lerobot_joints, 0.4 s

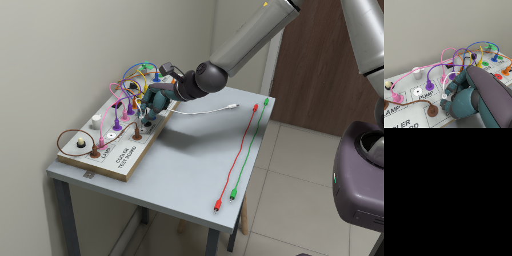R joints 30 47 36 106 -135 28 169, 651 -7 891, 40 40 -83, 71 -71 0, 1, tips 15 35 124, 16 58 125, 7 45 65, -10 42 58, -21 41 52. Torso joints 670. Base. Camera 288 787 1534, 22 -76 -61, -94 -32 7
{"j1.pos": 30.4, "j2.pos": 47.5, "j3.pos": 35.9, "j4.pos": 106.4, "j5.pos": -135.1, "j6.pos": 27.9, "j7.pos": 169.4, "grip.pos": 1, "thumb_x.pos": 14.8, "thumb_y.pos": 35.4, "thumb_z.pos": 123.9, "index_x.pos": 16.0, "index_y.pos": 57.8, "index_z.pos": 125.3, "middle_x.pos": 6.7, "middle_y.pos": 44.9, "middle_z.pos": 64.9, "ring_x.pos": -9.9, "ring_y.pos": 42.5, "ring_z.pos": 58.1, "little_x.pos": -21.2, "little_y.pos": 40.9, "little_z.pos": 52.3, "t1.pos": 669.8, "forward.pos": 0.0, "left.pos": 0.0, "turn_left.pos": 0.0}

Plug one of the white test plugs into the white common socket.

{"j1.pos": 31.3, "j2.pos": 48.5, "j3.pos": 36.8, "j4.pos": 106.9, "j5.pos": -137.7, "j6.pos": 29.4, "j7.pos": 170.9, "grip.pos": 1, "thumb_x.pos": 15.8, "thumb_y.pos": 42.4, "thumb_z.pos": 121.9, "index_x.pos": 17.0, "index_y.pos": 50.8, "index_z.pos": 123.3, "middle_x.pos": 6.7, "middle_y.pos": 44.9, "middle_z.pos": 64.5, "ring_x.pos": -9.9, "ring_y.pos": 42.5, "ring_z.pos": 57.1, "little_x.pos": -20.8, "little_y.pos": 40.8, "little_z.pos": 52.2, "t1.pos": 669.7, "forward.pos": -0.2, "left.pos": 0.1, "turn_left.pos": 0.0}
